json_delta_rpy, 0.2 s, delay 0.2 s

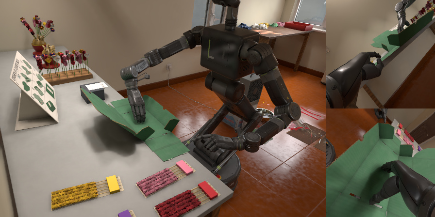R 572 -59 784, 1 -11 -99, 6 99 -11, 96, tips 16 -12 123, 21 105 124, 4 106 125, -13 107 122, -28 104 102. L 441 318 746, 59 -39 -71, -59 39 -71, 0, tips 33 -77 95, 29 -110 121, 6 -40 64, -9 -38 59, -21 -37 55. Base. Camera 1107 874 1439, -52 -69 -50, -82 57 6

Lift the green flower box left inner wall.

{"right": {"grip": 0.92}, "left": {"position": {"x": 13.2, "y": 0.1, "z": -11.9}, "rotation": {"roll": 0.0, "pitch": 0.0, "yaw": 0.2}}}
